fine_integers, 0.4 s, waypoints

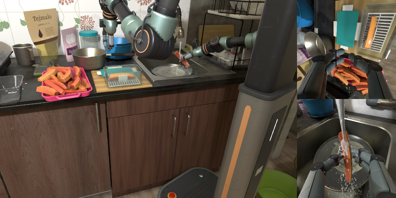R 519 -258 854, 83 24 -51, 27 -96 0, 16, tips 0 -15 145, 12 17 146, -12 20 147. L 503 260 998, 41 -12 -91, -87 25 -42, 9, tips 0 13 145, 12 -13 147, -12 -13 147. Base. Camera -384 722 1238, 70 -55 -46, -61 -79 3
51901,-25839,85403,-25912,-3618,-14752,1644,0,-1515,14533,1152,1711,14625,-1151,1968,14657,50304,26048,99768,-17038,22674,-5045,883,0,1322,14514,1152,-1272,14691,-1151,-1271,14692,0,0,0

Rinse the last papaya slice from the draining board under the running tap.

51901,-25839,85403,-25905,-3623,-14762,168,0,-690,14238,1152,1127,14439,-1151,1285,14469,50277,26050,99787,-17057,22685,-4978,899,0,1282,14528,1151,-1219,14724,-1151,-1118,14641,-2,2,-3
